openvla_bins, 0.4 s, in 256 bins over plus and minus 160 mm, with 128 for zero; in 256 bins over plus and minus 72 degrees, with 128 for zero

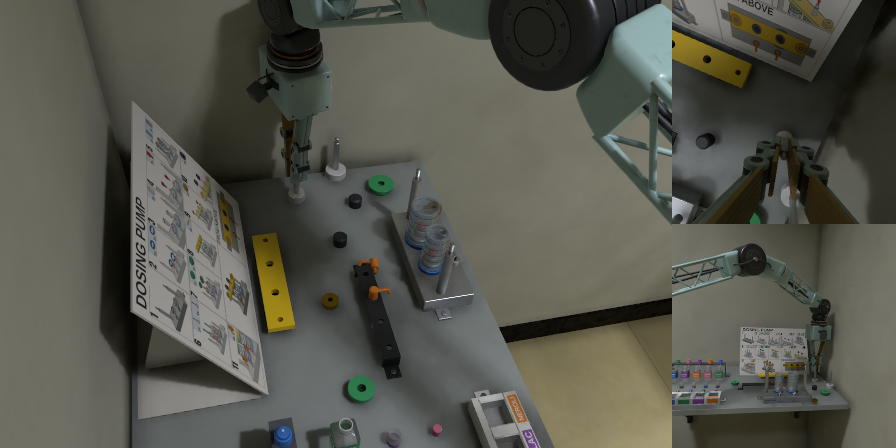R -76 -105 1199, -4 68 73, -46 -66 60, 11. Base. Camera 885, 4 -68 -73

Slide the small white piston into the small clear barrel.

136 122 115 128 128 128 11 128 128 128
